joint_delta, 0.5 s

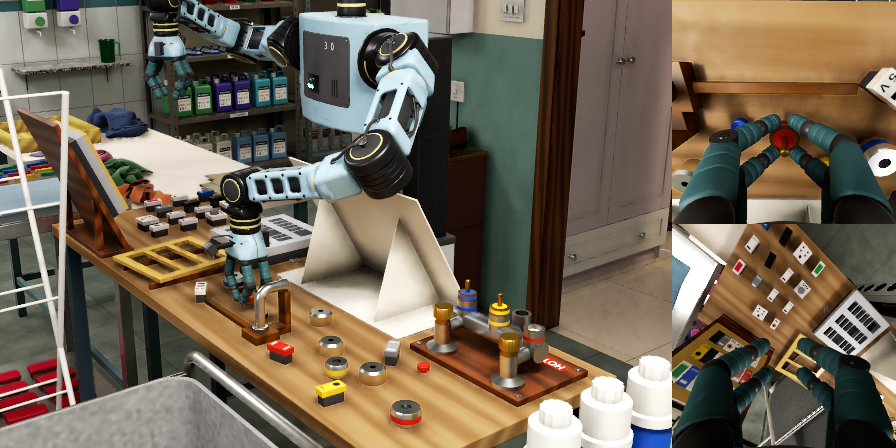R joints 141 100 -116 126 -82 115 74, 321 -401 355, 0 0 -100, -71 71 0, 27, tips 19 -22 131, 19 22 131, -19 22 131, -19 -22 131. L joints 50 43 -86 108 -125 78 -16, 376 140 32, 0 0 -100, 10 -99 0, 6, tips 19 11 130, 19 -11 130, -19 -10 130, -19 12 130. Torso joints 844. Base. Camera 1011 1592 684, -47 -83 -31, -87 50 -1

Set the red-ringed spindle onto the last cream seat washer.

Rt500500500i500500500m500500500r500500500 L523516519544528539510494t499490496i500518492m500515493r500483493 B500500500
